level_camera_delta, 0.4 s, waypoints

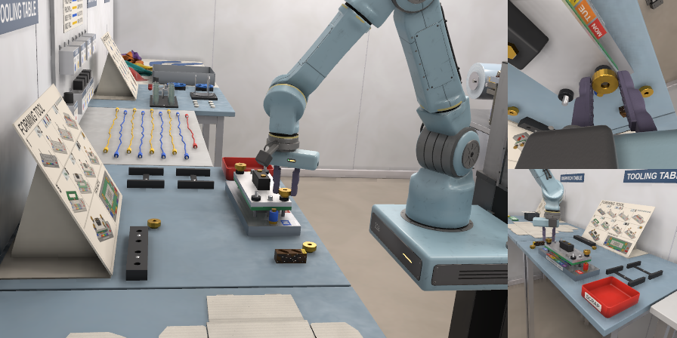R 81 393 1239, 0 100 0, 97 0 -24, 27. Base. Camera 480, 2 27 96, 100 -7 0

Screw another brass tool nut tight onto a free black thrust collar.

R502500503500535500473 B500499500
